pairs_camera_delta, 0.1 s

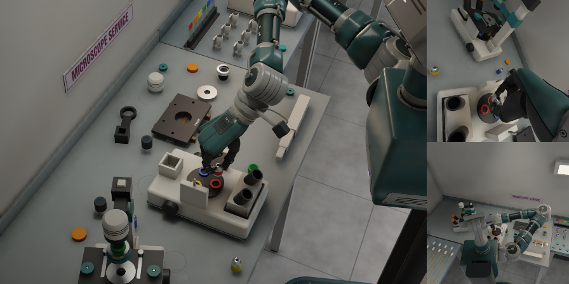R 11 55 1354, -4 65 76, -89 32 -32, 7, tips 16 32 124, 15 62 124, 6 45 63, -10 43 56, -22 41 51. Base. Camera 1186, 5 -68 -73

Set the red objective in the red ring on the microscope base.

position x=-1 y=+7 z=+32 rotation rx=-2.1 ry=+3.1 rz=+3.8 grip=-7 thumb thumb_x=+2 thumb_y=+14 thumb_z=-4 index index_x=+2 index_y=-13 index_z=-4 middle middle_x=+0 middle_y=+0 middle_z=+0 ring ring_x=+0 ring_y=+0 ring_z=+0 little little_x=+0 little_y=+0 little_z=+0 | base forward=+0 left=+0 turn_left=+0.0
